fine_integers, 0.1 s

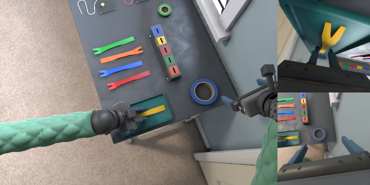R 750 9 261, 39 28 -88, 76 -63 13, 110. L 592 271 24, 52 -51 -68, 71 71 0, 30. Camera 440 213 942, 24 12 -96, 43 -90 0
75039,894,26106,-26596,-13024,-7504,11000,59248,27099,2387,9036,21777,-3881,2976

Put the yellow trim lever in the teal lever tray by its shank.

75043,905,26108,-26587,-13019,-7524,11000,59046,27326,3331,9073,21847,-3835,3376
